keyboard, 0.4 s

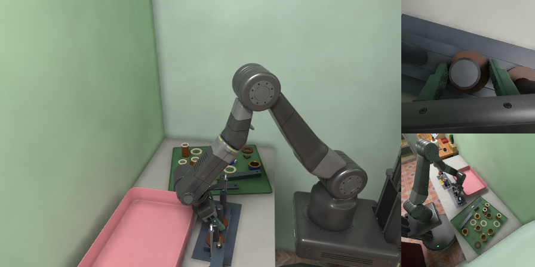R 47 749 743, 50 87 6, 12 0 -99, 57. Base. Camera 795, -1 48 88, 100 3 0

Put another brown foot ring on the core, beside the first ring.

> z15
